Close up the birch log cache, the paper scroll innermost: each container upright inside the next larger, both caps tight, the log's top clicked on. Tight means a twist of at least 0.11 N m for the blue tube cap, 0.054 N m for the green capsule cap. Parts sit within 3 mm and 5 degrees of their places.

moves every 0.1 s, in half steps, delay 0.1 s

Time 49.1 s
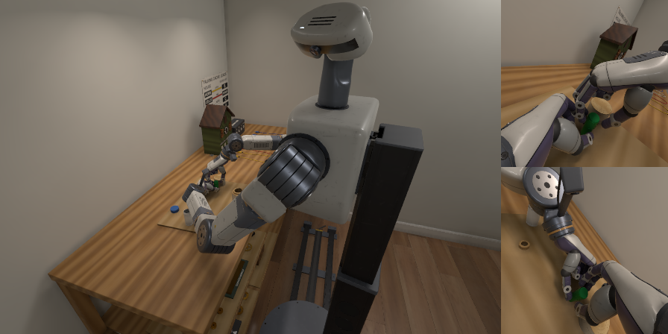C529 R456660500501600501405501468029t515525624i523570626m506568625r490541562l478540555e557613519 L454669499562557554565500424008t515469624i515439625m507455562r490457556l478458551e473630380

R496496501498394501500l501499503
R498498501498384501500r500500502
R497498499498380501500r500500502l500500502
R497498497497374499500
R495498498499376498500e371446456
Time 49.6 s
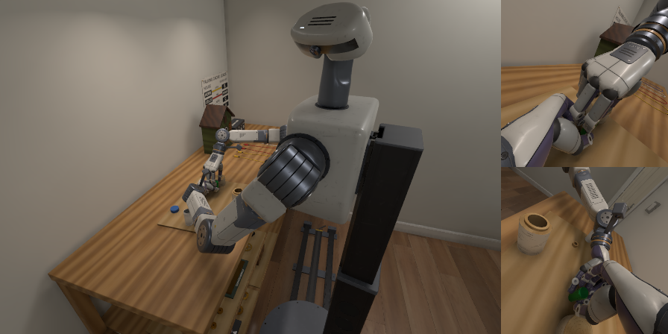C529 R455660500499600501471500404029t515524625i524569626m506569625r490541565l479539559e536606515 L454669499562557554565500424008t515469624i515439625m507455562r490457556l478458551e473630380

R497498497499374498500
R497498499502376499500
R499498498502376499500
R499498498502378499500
R500498500501390497500
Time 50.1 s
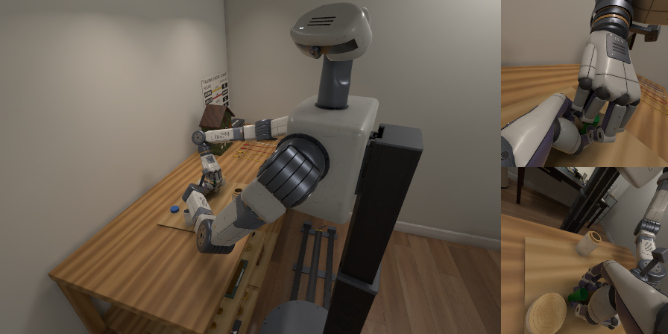C529 R455660500499600499569501427029t515524625i524569626m506569625r490541566l478539560e510595500 L454669499562557554565500424008t515469624i515439625m507455562r490457556l478458551e473630380

R500498500503414497500
R500498500503450497500
R498498501502480499500
hold
hold
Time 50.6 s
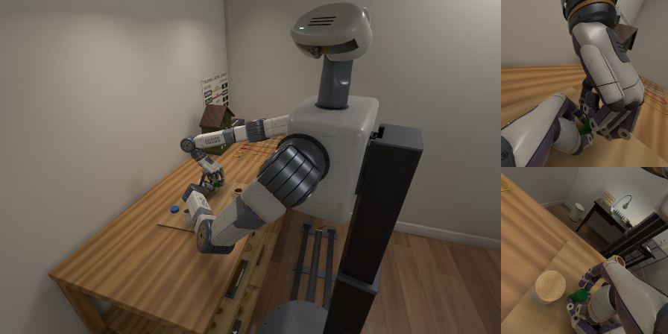C529 R454660500500600500595500470029t515524625i524569626m506569625r490541566l478539560e506593496 L454669499562557554565500424008t515469624i515439625m507455562r490457556l478458551e473630380

R500502500502502499500t500503500i500497500m500498500
R500502500502506499500t500506500i500494500m500490500
R503500501500510500500
R501500502500514500500t500505500i500494500m500495500
R501500502500524500500t500501500
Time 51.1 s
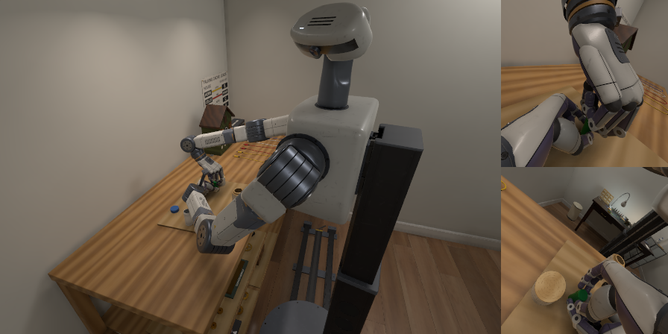C529 R455660500500600500593500464018t515529625i524563626m506562626r490541566l478539560e506593496 L454669499562557554565500424007t515469624i515438625m507455562r490457556l478458551e473630380

R500500500500540500500t501512496i499495498m500494497r500500499l501501499e506498511
R500502500500570500500t503523491i498491496m500488494r500500497l501500497
R501504502500600500500t503528489i498488495m500485493l501500497
R503504503499618503500t502522492i498490496m499487494r500500497l501500497
R503504503499622503500t502524490i498488495m499485493r500500497l501501497e602544580
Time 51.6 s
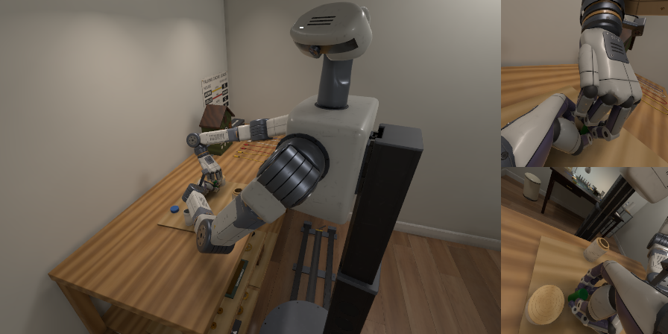C529 R454660500500600501553500415014t515532624i524561625m507561625r490541563l479539557e515597504 L454669499562557554565500424007t515468624i515438625m507455562r490457556l478458551e473630380

R503504503500622500500t503527488i498487495m499484492
R503502501500624500500t503527489r500500497l500500498
R503502501501624502500l500500498
R503502503499624503500r500501497l500500498
R504502500499618503500
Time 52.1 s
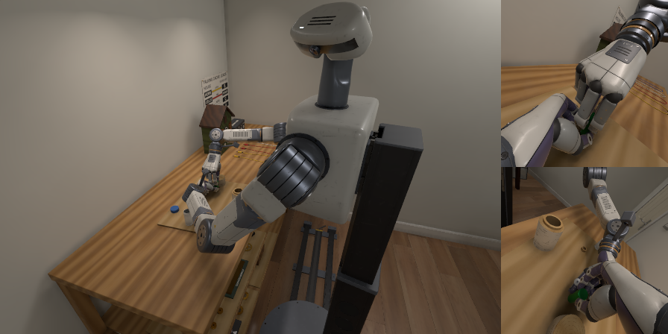C529 R455660500501600501454501411013t515532624i525560624m507561625r490541559l479540553e543607518 L454669499562557554565500424007t515468624i515438625m507455562r490457556l478458551e473630380

R504504499499614503500r500501498l500501498e597530513
R503504497501610502500e577554482
R501502497501612502500e558576455
R501502497500614500500r500501499l500501499
R501502497502616499500e516566439
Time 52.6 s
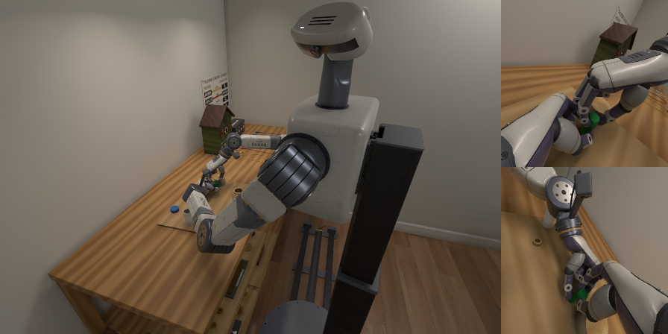C529 R455660500500600499401500486013t515532624i525560624m507561625r490542557l478541551e560620513 L454669499562557554565500424007t515469624i515438625m507455562r490457556l478458551e473630380

R500502500503610501500
R500502500503600501500
R500502500502574499500
R500502500502538499500
R500502500
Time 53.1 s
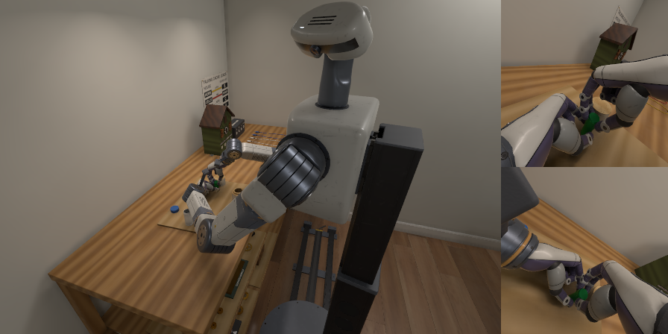C529 R455661500500600499416500554013t516532624i525560624m507561625r490542556l478542551e557631500 L454669499562557554565500424008t515469624i515438625m507455562r490457556l478458551e473630380

Rt502520492i498491497m498487494r499501499
Rt502518494i498492498m498488495
Rt501514495i498494498m499491496
R500502500500496500500t500505499i499498499m501497499r501500500
R500500500500490500500t499499500i500500499m501501500
